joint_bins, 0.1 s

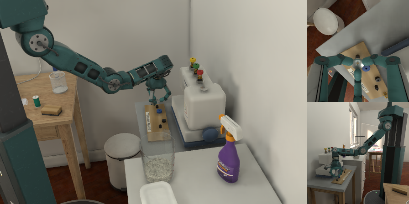R joints 20 39 57 40 -98 91, 577 -103 44, 0 0 -100, -27 -96 0, 25, tips 0 -21 136, 18 10 137, -18 11 136. Torso joints 626. Base. Camera -475 -979 909, 64 55 -53, 62 -78 -5

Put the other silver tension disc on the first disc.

128 125 140 129 124 132 18 128 128 128 128 128 128 128 128 128 128 128 128 128
